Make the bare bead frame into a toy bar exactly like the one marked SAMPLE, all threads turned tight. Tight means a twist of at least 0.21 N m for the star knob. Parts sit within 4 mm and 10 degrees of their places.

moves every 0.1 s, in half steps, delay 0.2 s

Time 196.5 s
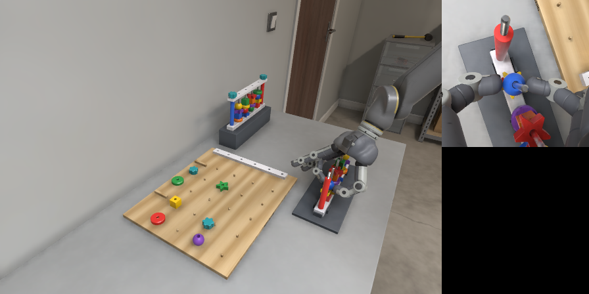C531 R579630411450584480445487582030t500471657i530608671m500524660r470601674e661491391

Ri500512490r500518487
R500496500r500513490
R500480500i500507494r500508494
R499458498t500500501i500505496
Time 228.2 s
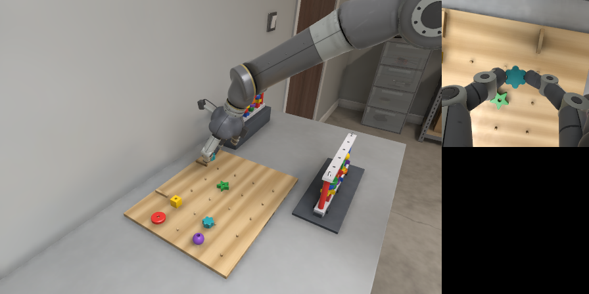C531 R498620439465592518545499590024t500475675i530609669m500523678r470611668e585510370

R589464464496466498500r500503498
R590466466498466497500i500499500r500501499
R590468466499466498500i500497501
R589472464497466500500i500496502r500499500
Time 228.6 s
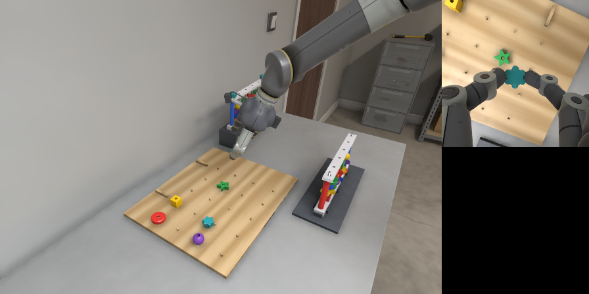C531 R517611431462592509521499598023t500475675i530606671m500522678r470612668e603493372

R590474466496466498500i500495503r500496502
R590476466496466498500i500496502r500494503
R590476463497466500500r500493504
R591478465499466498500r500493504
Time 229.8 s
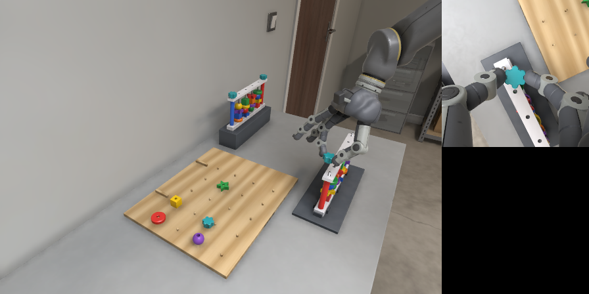C531 R576600406465592482452499588023t500475675i530600674m500522678r470601673e645470362

Rt500503500i500502499m500496499r500501499
Rt500502500i500505497r500504497
Ri500507496r500507496
Ri500507496r500507496
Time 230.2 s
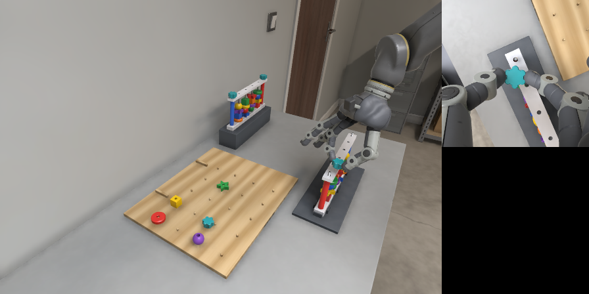C531 R580602404466592481451500587024t500475676i530601673m500522678r470601673e647469361

Rt500503499i500505497
hold
hold
Ri500502499r500502499
hold
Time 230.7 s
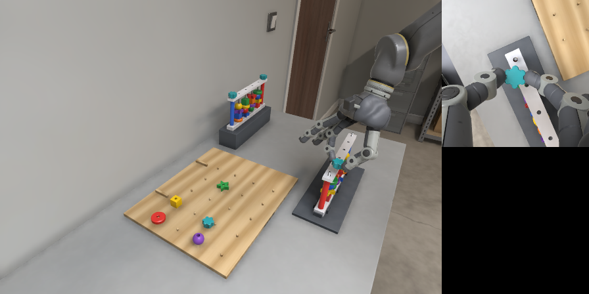C531 R580602405466592481451500587024t500475676i530610668m500522678r470610668e647470361

hold
R499500498
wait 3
R495500496
R487500493
R481502489
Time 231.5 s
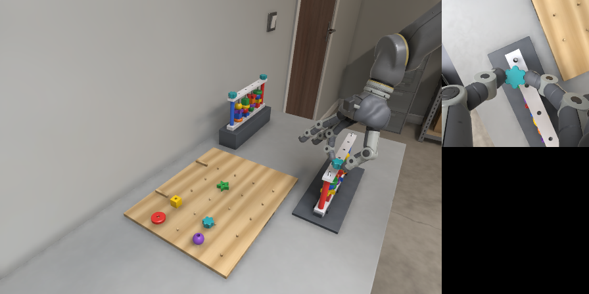C531 R580602404466592481451500587024t500475676i530611668m500522678r470610668e647470361

R479504489
R483506491
R488508494
R495510496
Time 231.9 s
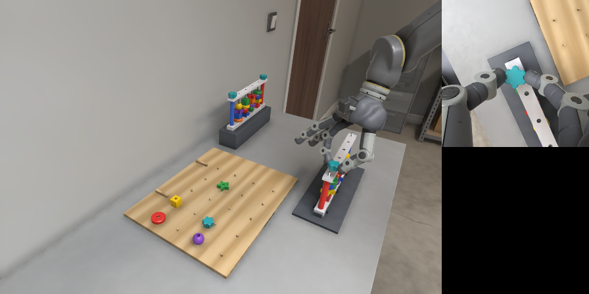C531 R576603402467592481451500587024t500475676i530611668m500522678r470610668e645470361

R499510498
R500508500
R500508500
R500508500
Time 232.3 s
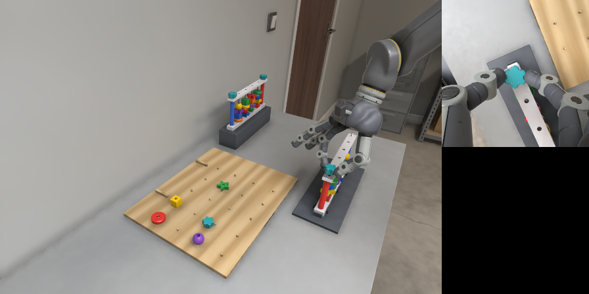C531 R574605401466592481451500587024t500475676i530611668m500522678r470610668e644470363

R500508500
hold
hold
hold
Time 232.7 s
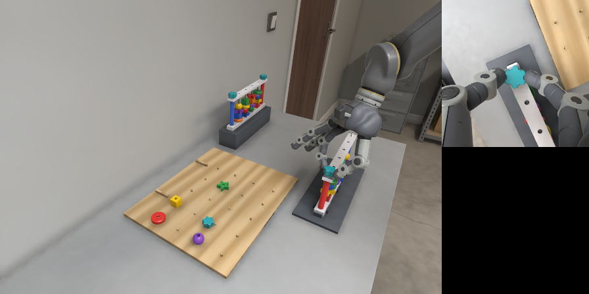C531 R574606401466592481451500587023t500475676i530611668m500522678r470610668e644471364

R502502499500498500500t500501500m500498500
Rt500501500m500499500
Rt500498500m500501500
R500502500499498498500t500497500m500503500
R499502498504494492500t500495500m500504500
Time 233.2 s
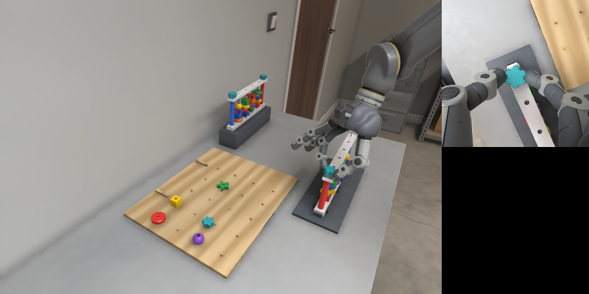C531 R574606401466592481451500587024t500475676i530611668m500523678r470610668e644471364

R497500500509492485500i500504497m500505500r500504497
R496498498512490483500t500497500i500509494r500509494
R496498498512488483500t500498500i500510492r500511492
R496500498512486483500i500508494r500508493
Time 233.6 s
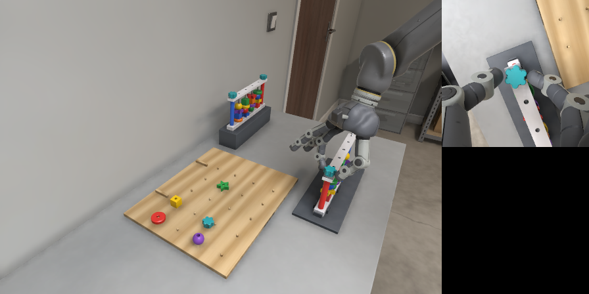C531 R574607401474595483447500585033t500471676i530613666m500527678r470613666e642471363

R496500498512488483500i500505495r500504496
R496500498512488483500r500505496
R498500497514488482500i500501499r500503497
R498500497515488483500i500505496r500503497
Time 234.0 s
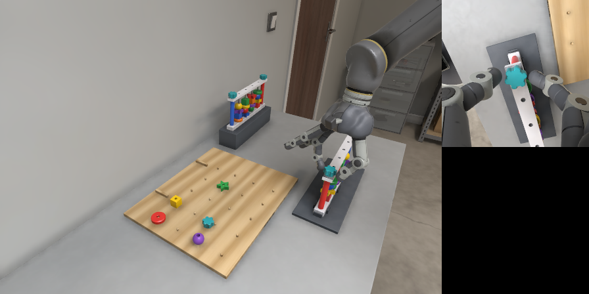C531 R574607401488599491439500579036t500469676i530622659m500529678r470619662e636470359

R496500498513480485500i500505496r500505496
R499500498508450491500r500505496
R500502500503420498500e511502514
R502502499500406500500r500503497
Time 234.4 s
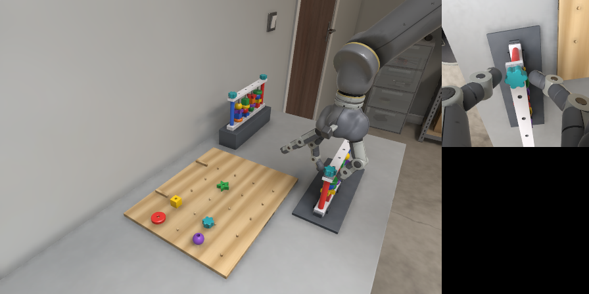C531 R573607401500600500427500568036t500469676i530625657m500529678r470620661e631470356

R502500499500404500500r500502498
R500500500500404500500
R500500500500404500500i500502498
R500498500500404500500
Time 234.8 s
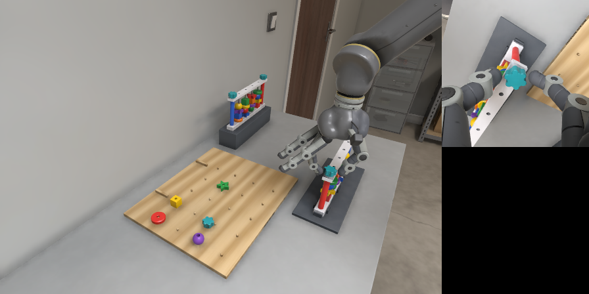C531 R574607401500600500400500503036t500469676i530623658m500529678r470624657e633471359

R500500500500404500500
R500500500500404500500
R500500500500410500500t500504500i500502498m500496500e520508522
R500500500500446500500t500505500m500495500
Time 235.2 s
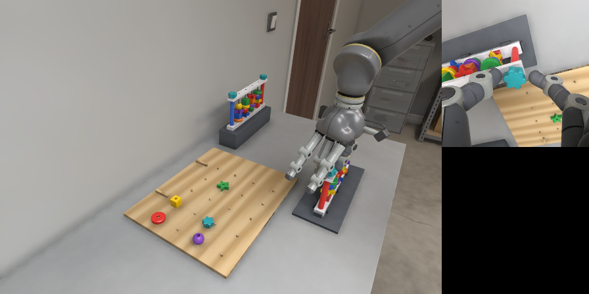C531 R574607401500600500419500441036t500469676i530623659m500529678r470624657e637471363

Rt500505500m500495500
Rt500505500m500495500
R500500500500510500500t500505500m500495500
R500500500500548500500t500500499m500495500
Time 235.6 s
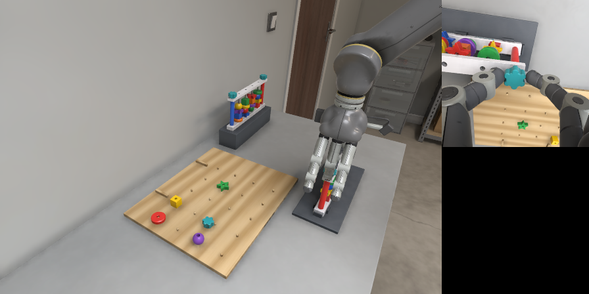C531 R574607401500600500451500413027t500473676i530622659m500524678r470624657e639472366

R500500500500588500500t500502499m500496499
R499500498500602500500t500507498i500500499m500490496r500496504
R500500500500602500500t500512497i500496503m500484494r500493506
R501500502500604500500t500513496i500493506m500483493r500493506
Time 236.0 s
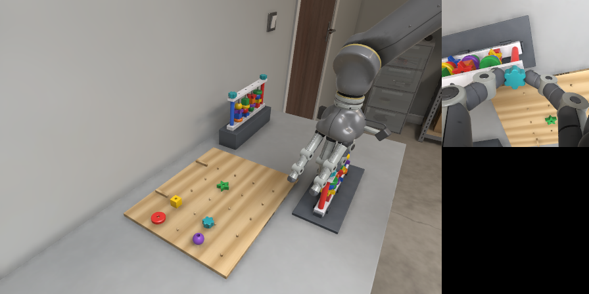C531 R574607401500600500417500444024t500474676i530622659m500521678r470624657e637472363

R500498500500604500500i500494505m500482493r500492506
R500498500500602500500i500495503r500492506
R500498500500602500500i500496503r500492506
R502498499500602500500i500498501r500492505
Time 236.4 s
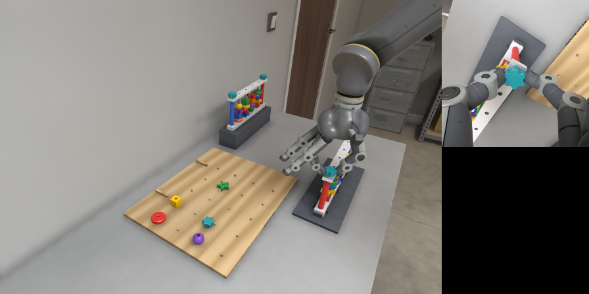C531 R573607401500600500402500520022t500476676i530613667m500521678r470615665e633471359

R502498499500602500500r500492505
R500498500500602500500
R500498500500602500500i500496502r500494503e491500489
R499498498500602500500i500494503
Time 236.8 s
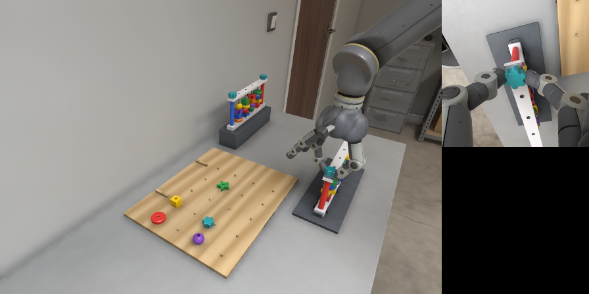C531 R574607401500600500446500584021t500476676i530608670m500521678r470606671e630470356

R500498500500602500500i500494504r500496502
R499498498500602500500i500494503r500495502
R499498498500602500500
R502498499500602500500
